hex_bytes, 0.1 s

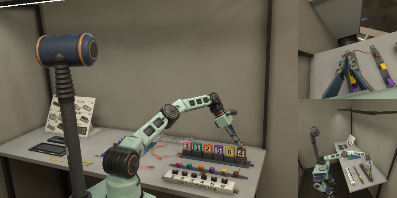R 450 673 1487, 48 85 -23, -45 1 -89, 5. Base. Camera 1644, -2 26 97, 100 6 0

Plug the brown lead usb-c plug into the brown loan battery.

7F07FF81C800800800FFF800800800
